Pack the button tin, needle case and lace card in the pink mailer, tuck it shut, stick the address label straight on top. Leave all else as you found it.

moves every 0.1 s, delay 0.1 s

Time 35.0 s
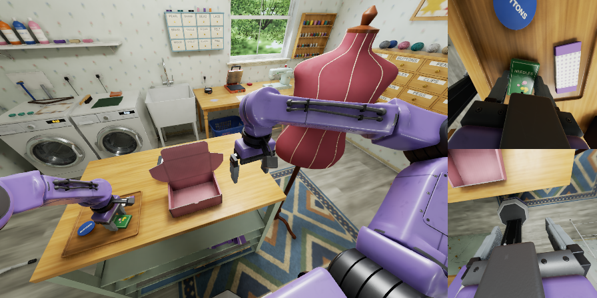C540 R519589325500600500593500536094e598541304 L386660321491600500501500600055e411544273

L515460507500506500500e512466482
L521467509500512500500e512471484
L526475511500518500500
L530483512499522500500
L533487513500524500500
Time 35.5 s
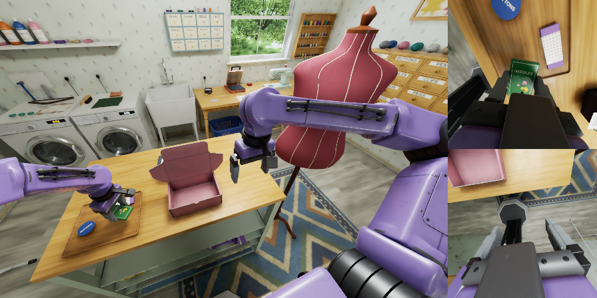C540 R519590325500600500593500536094e598541304 L394645324491600502515500599055e414534268

L536489514500524500500
L538490514500524500500
L539491515500524500500
L539492515500524500500
L539494515500524499500
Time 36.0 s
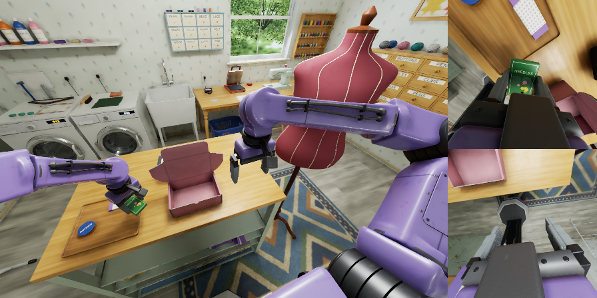C540 R519590325500600500593500536094e598541304 L409640329492600505548500588055e419531267

L540495515500524500500
L542496516499522500500
L546497518499520500500e513499503
L553498522500518499500
L559500525500516499500
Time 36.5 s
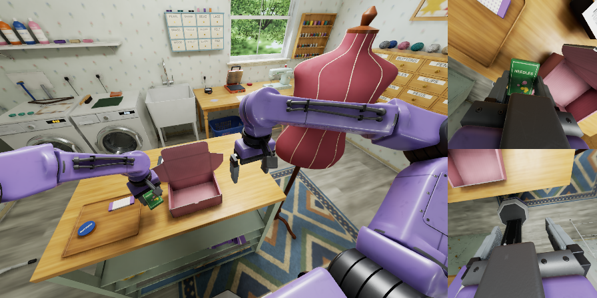C540 R519590325500600500593500536094e598541304 L427638335494600506573501568055e424531269

L563503527500516499500
L565505527500515500500
L565506527500515500500
L565506527501515500500e523521514
L565506527501515499500e514528517
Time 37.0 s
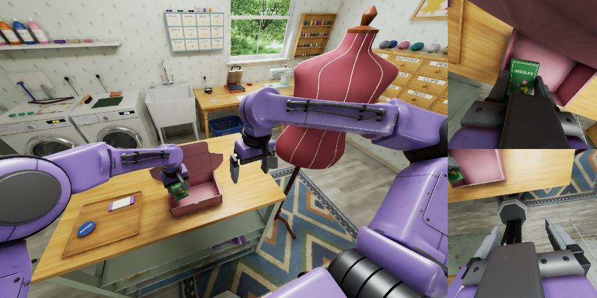C540 R519590325500600500593500536094e598541304 L453639345495600507587501550055e435538276

L562506527501515499500e509533517
L552505524500513499500e510531514
L540504519500510500500e509526510
L524503512
hold
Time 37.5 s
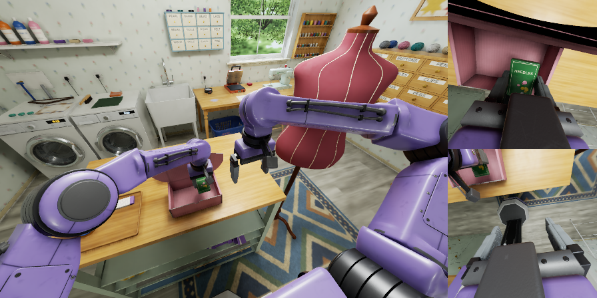C540 R519590325500600500593500536094e598541304 L475640354497600507594500533055e440553283

L503502503
hold
hold
hold
hold
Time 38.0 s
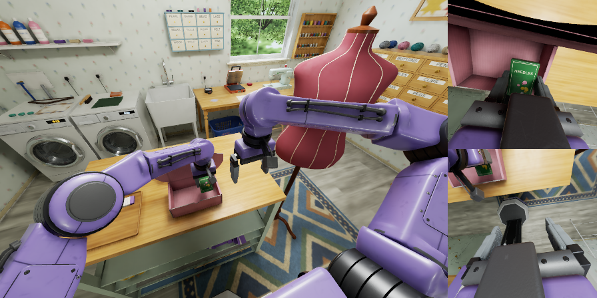C540 R519590325500600500593500536094e598541304 L477640355497600508595500532055e441556284

hold
L500516503e496504501
L500532504e497515504
L501548504e496528507
L501553504e498530506
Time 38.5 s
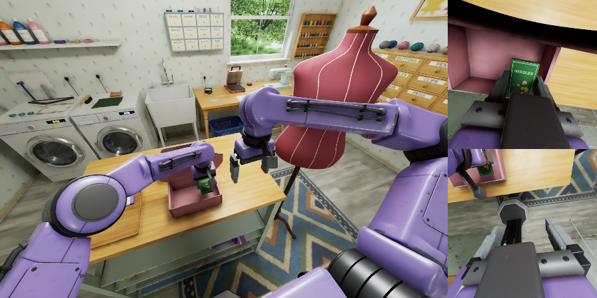C540 R519589325500600500593500536094e598541304 L477646355497600508595500532055e441559285

L501549503e499525503
L500539502501500500510e502517503
L500525502501500500507e501507501
hold
hold
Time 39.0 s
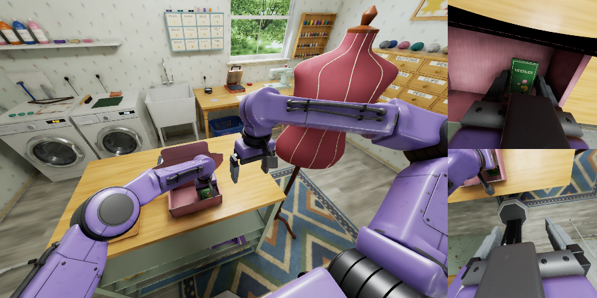C540 R519590325500600500593500536094e598541304 L477662355497600508595500532062e441572287

hold
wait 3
L500485502
L500468502
L499448502
L497441499500501500500
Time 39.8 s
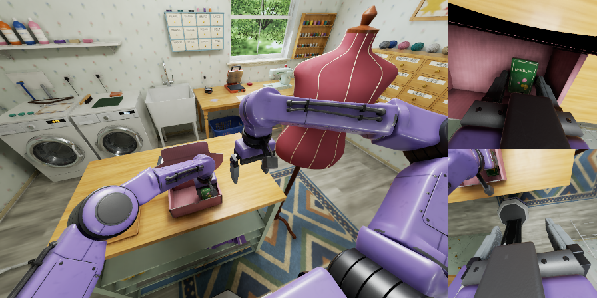C540 R519590325500600500593500536094e598541304 L477658355497600509595500532062e440569287

L483447494499506500500e474453488
L467461488499512500497e460458485
L450479482498519500500e447465482
L439490478498522500500e441471478
L433496475497524501500e438477474
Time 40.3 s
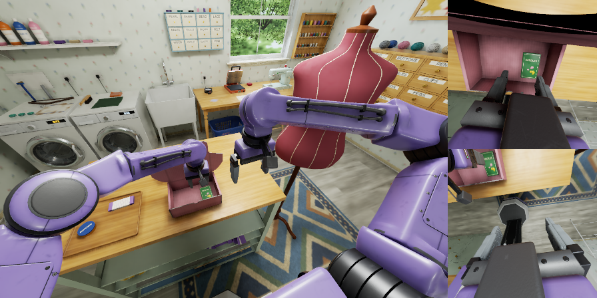C540 R519590325500600500593500536094e598541304 L468639352498600509598500522059e429553283

L432498474498525501497e438483471
L432499474498525501500e440488468
L432500475498525501500e443493466
L431502478497525501500e447498465
L431504483497525501500e452505467
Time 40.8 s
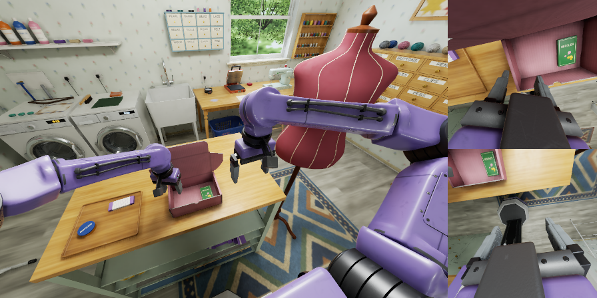C540 R519589325500600500593500536094e598541304 L441636341500600507599501487056e405548272

L434506490498525501500
L438508496498525501500
L441510502498525501500
L443511506498524501500
L442513509498524501500e482520489
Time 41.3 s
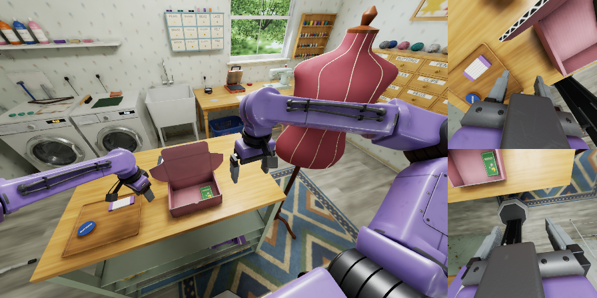C540 R519589325500600500593500536094e598541304 L415638336501600505588501453056e389554262

L442513510498525501500e485520491
L441514511498525501500e488522494
L442514511499525502500
L447519511499525502500
L455524510499524502500
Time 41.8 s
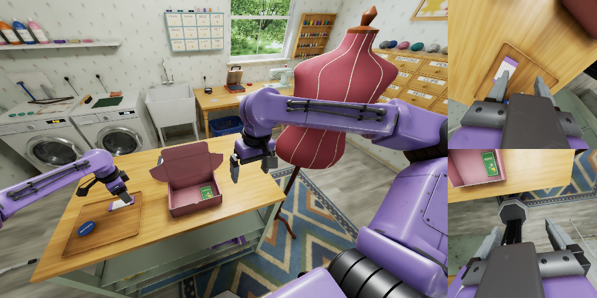C540 R519590325500600500593500536094e598541304 L391643340501600501566500425056e385564261

L468531507499522501500
L480534506499519501500
L490527504
L496516503500506501500
hold
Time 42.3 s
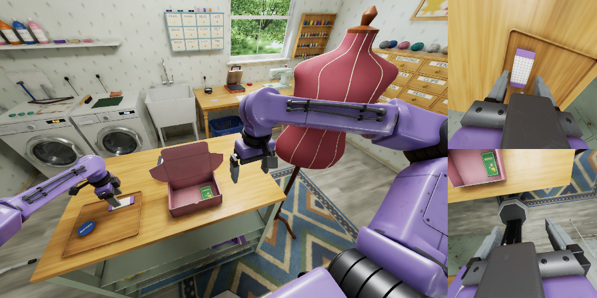C540 R519590325500600500593500536094e598541304 L379654341500600500541499409056e387574265

hold
hold
hold
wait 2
L499502503
hold
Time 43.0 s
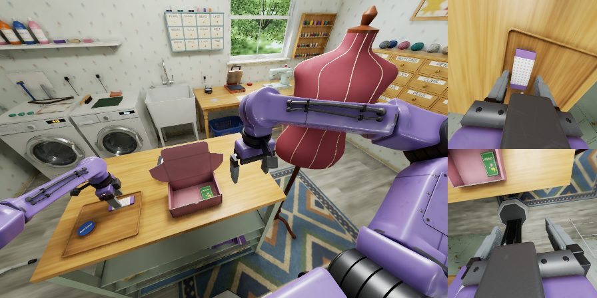C540 R519590325500600500593500536094e598541304 L378655342500600500540500408056e387574265

L498502504
L498502503
hold
hold
L492508500500501500500
L486515498500502500500
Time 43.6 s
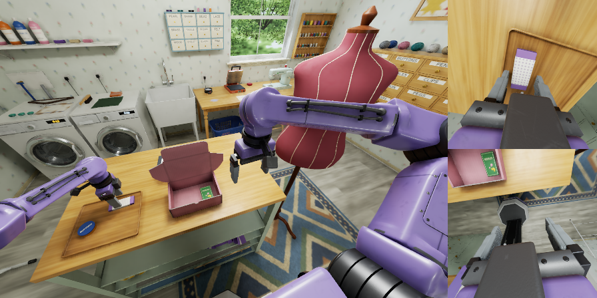C540 R519590325500600500593500536094e598541304 L378655342500600500540500408056e387575265

L486523498
L491525500
L496521502
hold
hold
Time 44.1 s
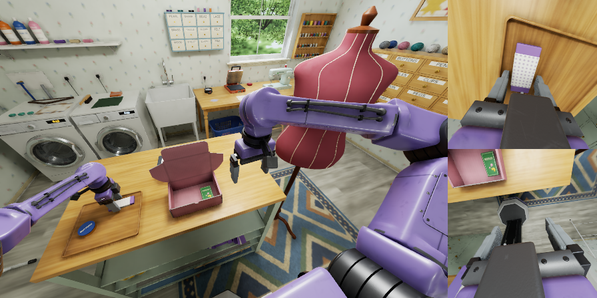C540 R519590325500600500593500536094e598541304 L375662341500600500538500408056e387579265

L499502503500500500484
hold
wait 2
L499502502500500500496
hold
hold
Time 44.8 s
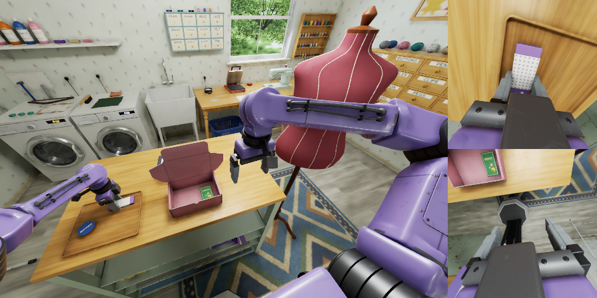C540 R519590325500600500593500536094e598541304 L375663341500600500538500408043e387579265

hold
L500487503e490489490
L502472503
L508460502500498500500
L515459500499496500500
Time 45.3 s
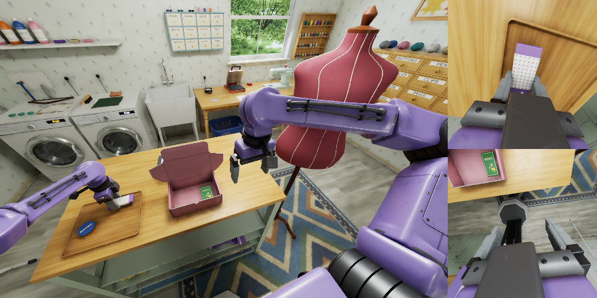C540 R519590325500600500593500536094e598541304 L375658341500600501538501408043e386578264

L522467498499489500500
L526475498499483499500
L531484497499478499500
L534488497500477499500
L538491496500477500500e498478492
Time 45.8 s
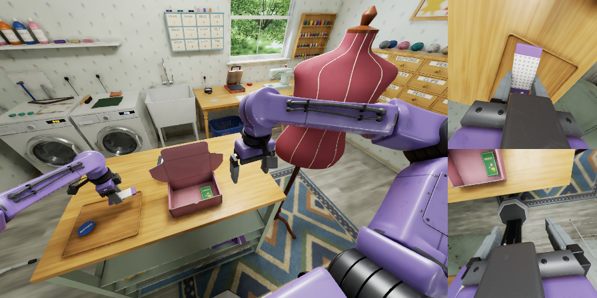C540 R519590325500600500593500536094e598541304 L385645339500600500556500417043e384567261

L540492496500477500500e500479493
L541493495499476500500e502480495
L541493496499476499500
L541493496499476499500
L541494496500476499500
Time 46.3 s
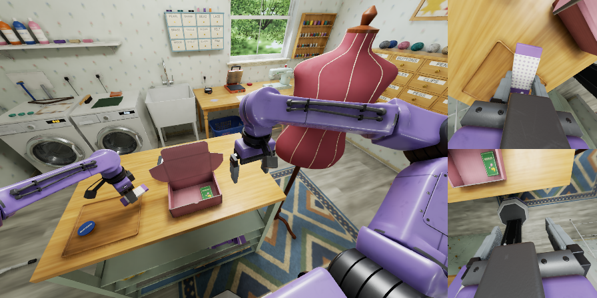C540 R519589325500600500593500536094e598541304 L402641337500600500580500440043e386560261

L541495497500477500500
L541495499500477500500
L541496502500477500500
L541498504500476500500e518483508
L540500506500476500500
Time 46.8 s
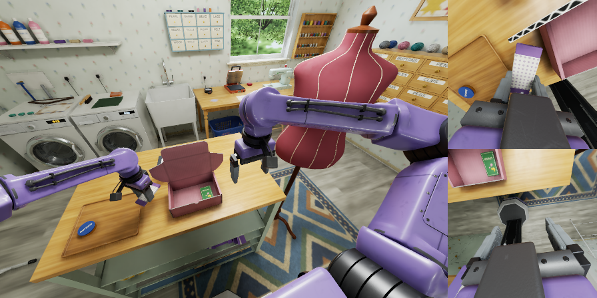C540 R519590325500600500593500536094e598541304 L419638336500600500595501470043e392552265

L541501508500476499500
L541502511500477499500
L541503513500477499500
L540505515500477500500
L539507517500477500500e531497515
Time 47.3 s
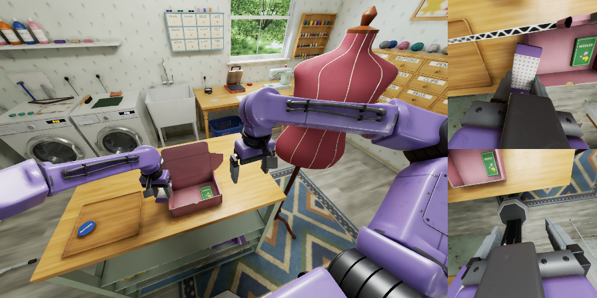C540 R519590325500600500593500536094e598541304 L436638339500600500600500504043e403549271

L537507517500478500500e529499513
L533506515500481499500
L522504511500487499500
hold
hold
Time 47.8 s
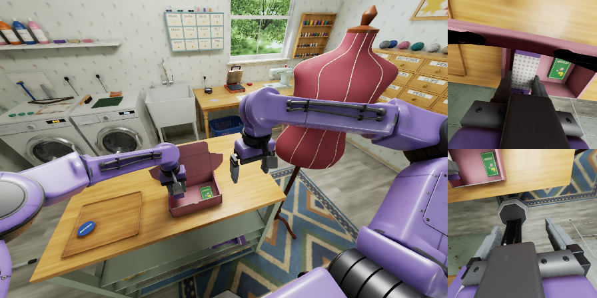C540 R519590325500600500593500536094e598541304 L450640344500600500595500531043e415550278

hold
hold
hold
hold
hold
hold
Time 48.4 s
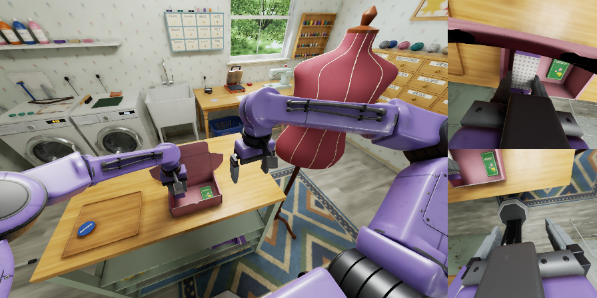C540 R519590325500600500593500536094e598541304 L450640344501600500595500531043e416551278

hold
L500501501
hold
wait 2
L500513502
L500525501
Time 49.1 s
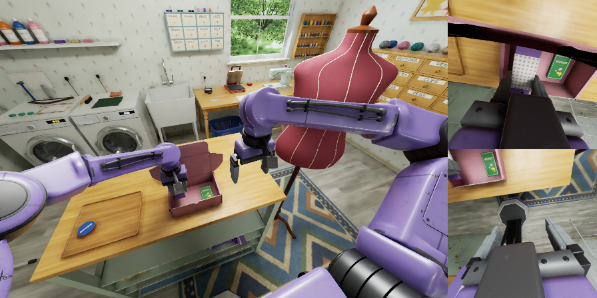C540 R519590325500600500593500536094e598541304 L450640344500600500595500531043e416551278

L500538501
L500543501
L500544502e502516505
L500540502e502516505
L499534502e500513503
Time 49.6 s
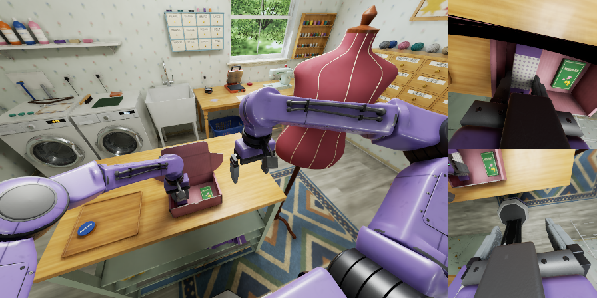C540 R519590325500600500593500536094e598541304 L450655344501600500595500531043e418557281

L500528501501500501510e502509503
L500518502501500501507e502503502
hold
L500504502500500500500
hold
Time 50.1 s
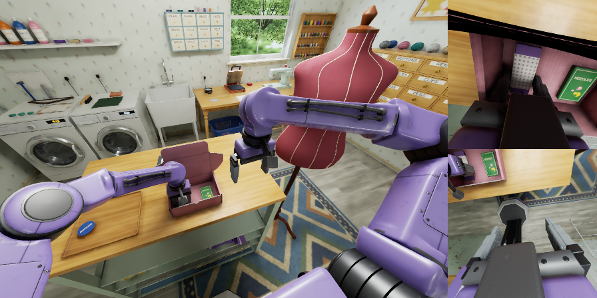C540 R519589325500600500593500536094e598541304 L450663344500600500595500531050e419564283

hold
hold
L499486502
L499469502
L499449502
L498440501500501500506e490458483
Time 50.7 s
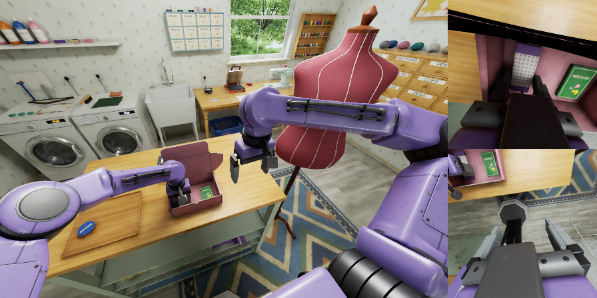C540 R519590325500600500593500536094e598541304 L450660344500600500595500531050e418561282

L489445497500504500500
L478456492499509500516
L462473487499516500500
L452486483499521500511
L444494480499524500500e453491468
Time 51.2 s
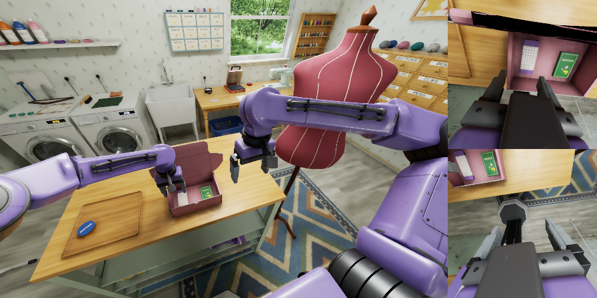C540 R519589325500600500593500536094e598541304 L445639342500600501597500523067e411548275

L440499478499524500500e452496465
L437501478500521500500e452500463
L435504479500518500500e456502462
L433507480499515500500e460504462
L432510480499513500503e463507462
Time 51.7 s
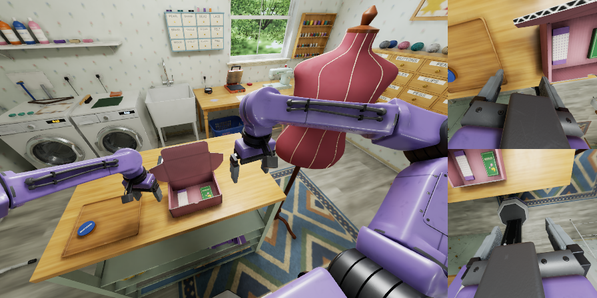C540 R519589325500600500593500536094e598541304 L420637332500600501600500492078e393548263

L432511480499512500500e466509462
L432512481500512501500e469511462
L432511481500512501500e472513463
L431511481500512501500
L431511481499512500500
